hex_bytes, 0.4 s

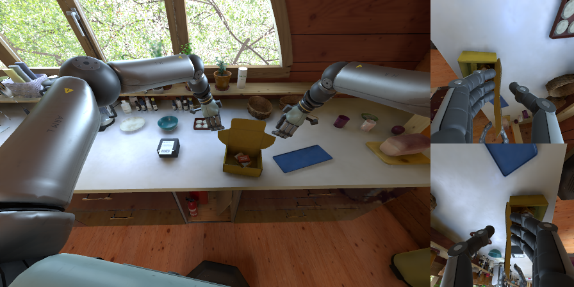R 300 447 538, -31 93 22, -21 15 -96, 27, tips 0 -23 144, 23 22 146, 0 22 146, -23 22 146. L 16 449 583, 36 93 9, 12 -14 98, 24, tips 0 22 144, 23 -20 146, 0 -20 146, -23 -20 146. Base. Head 9 45. Camera 665, 0 71 71, 100 0 0

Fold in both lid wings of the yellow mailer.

7F786B9F27D98057F9D6B80083D7FD8007CB7FE8007C67FD8007C97FE7EE7C89FC8237FD7F8D658007B07EB8008277FD8008277FD8008277FD800800800800800
